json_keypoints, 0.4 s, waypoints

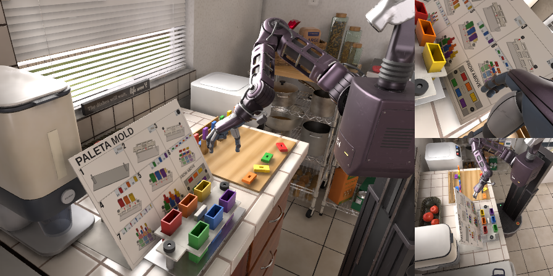R 434 -105 145, 0 1 -100, 100 9 0, 68, tips 12 -2 105, 20 80 105, 6 79 105, -8 34 55, -18 33 50. Base. Camera 473 739 643, 2 -88 -48, -100 -4 3
{"arm": {"points": [433.5, -105.8, 264.9, 389.5, -108.5, 144.8, 477.6, -100.9, 144.9], "thumb": [12.4, -1.6, 104.6], "index": [20.0, 79.5, 105.4], "middle": [5.8, 79.4, 105.3], "ring": [-8.4, 34.3, 54.8], "little": [-18.1, 32.6, 49.7]}, "base": [0.0, 0.0, 0.000]}

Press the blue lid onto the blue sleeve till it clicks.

{"arm": {"points": [462.9, -232.0, 266.3, 425.8, -256.9, 146.5, 499.0, -207.4, 146.1], "thumb": [12.5, -1.5, 104.6], "index": [20.0, 79.7, 105.3], "middle": [5.7, 79.6, 105.3], "ring": [-8.5, 34.3, 54.9], "little": [-17.9, 32.7, 49.7]}}
